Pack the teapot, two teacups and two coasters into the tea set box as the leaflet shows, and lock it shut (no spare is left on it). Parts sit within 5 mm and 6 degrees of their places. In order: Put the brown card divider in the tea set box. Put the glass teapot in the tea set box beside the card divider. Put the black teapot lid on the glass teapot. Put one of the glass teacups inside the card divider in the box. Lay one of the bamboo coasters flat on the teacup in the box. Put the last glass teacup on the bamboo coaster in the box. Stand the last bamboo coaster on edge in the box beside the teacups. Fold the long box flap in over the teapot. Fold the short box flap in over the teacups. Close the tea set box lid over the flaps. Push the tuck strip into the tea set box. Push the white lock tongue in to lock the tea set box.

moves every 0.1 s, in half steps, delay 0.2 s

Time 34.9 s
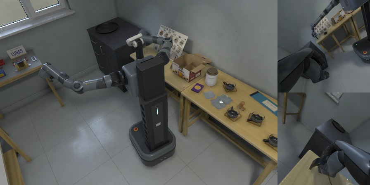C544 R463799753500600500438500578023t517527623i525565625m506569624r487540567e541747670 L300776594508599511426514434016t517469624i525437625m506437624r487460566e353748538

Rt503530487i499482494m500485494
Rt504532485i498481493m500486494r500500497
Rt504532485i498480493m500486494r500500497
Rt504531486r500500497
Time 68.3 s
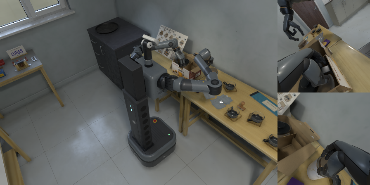C544 R620776605500600500566500575036t517521624i526573625m506573625r487540567e601736496 L568797651500600500440500580036t516480624i526427625m506427625r487460564e469765680

L500498500
L500486500
L500470500
L500452500
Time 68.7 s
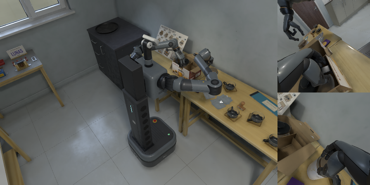C544 R620776605500600500566500575036t517521624i526573625m506573625r487540567e601736496 L568796651500600500440500580036t516480624i526427625m506427625r487460566e469765680

L500440500
L500446500
L500460500
L500480500
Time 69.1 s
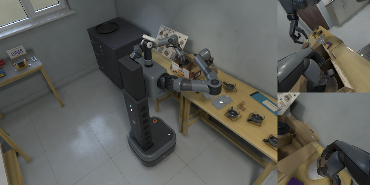C544 R620776605500600500566500575036t517521624i526573625m506573625r487540567e601736496 L568787651500600500440500580036t516480624i526427625m506427625r487460566e471762681

L500492500
hold
L500500500
Ri500501500
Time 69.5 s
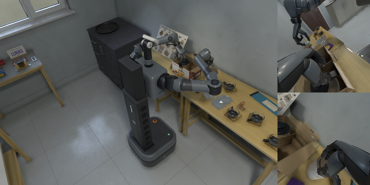C544 R620776605500600500566500575036t517521624i526573625m506573625r487540567e601736496 L568782651500600500440500580036t516480624i526427625m506427625r487460566e472760681

Rt500496500i501505501m500496498
Rt500486501i502516502m500483487
Rt500475500i502525501m500475472
Rt500473498i502525498m500476457
Rt500479497i502517497m500487468
Rm500498482
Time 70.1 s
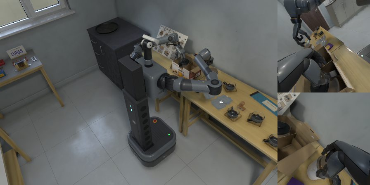C544 R620776605500600500566500575047t517509625i527588627m506557611r487540567e601736496 L568782651500600500440500580036t516480624i526427625m506427625r487460566e472760681

Rm500500492
hold
hold
hold
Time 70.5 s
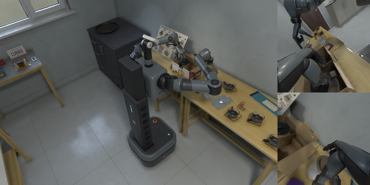C544 R620776605500600500566500575071t517488622i529605624m506545578r487540567e601736496 L568782651500600500440500580036t516480624i526427625m506427625r487460566e472760681

hold
R511500494500508500500
R525500487500516500500
R547502476498528501500
